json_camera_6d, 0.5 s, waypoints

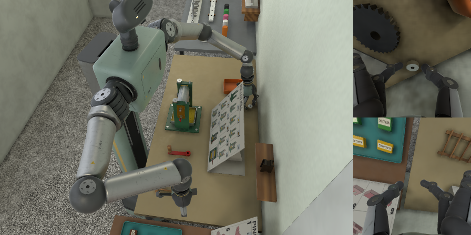R 25 357 1093, 5 62 78, -11 -77 62, 36, tips 0 -28 145, 23 102 129, 0 26 147, -23 102 129. L 449 -75 1638, 21 81 54, 86 -42 29, 39, tips 0 29 145, 23 -103 129, 0 -27 147, -23 -101 131. Base. Camera 1277, -5 -62 -78
{"right": {"position": [0.025, 0.357, 1.093], "rotation": [-0.993, 0.113, -0.032, -0.109, -0.775, 0.623], "gripper": 0.036, "thumb": [0.000, -0.028, 0.145], "index": [0.023, 0.102, 0.129], "middle": [0.000, 0.026, 0.147], "ring": [-0.023, 0.102, 0.129]}, "left": {"position": [0.449, -0.075, 1.638], "rotation": [-0.460, -0.403, 0.791, 0.862, -0.418, 0.288], "gripper": 0.039, "thumb": [0.000, 0.029, 0.145], "index": [0.023, -0.103, 0.129], "middle": [0.000, -0.027, 0.147], "ring": [-0.023, -0.101, 0.131]}, "base": [0.000, 0.000, 0.000]}

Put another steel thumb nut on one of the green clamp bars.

{"right": {"position": [0.024, 0.357, 1.093], "rotation": [-0.993, 0.113, -0.032, -0.109, -0.775, 0.623], "gripper": 0.036, "thumb": [0.000, -0.028, 0.144], "index": [0.023, 0.102, 0.129], "middle": [0.000, 0.026, 0.146], "ring": [-0.023, 0.102, 0.130]}, "left": {"position": [0.449, -0.075, 1.638], "rotation": [-0.460, -0.403, 0.791, 0.861, -0.419, 0.288], "gripper": 0.028, "thumb": [0.000, 0.022, 0.145], "index": [0.023, -0.103, 0.129], "middle": [0.000, -0.020, 0.147], "ring": [-0.023, -0.103, 0.129]}, "base": [0.000, 0.000, 0.000]}
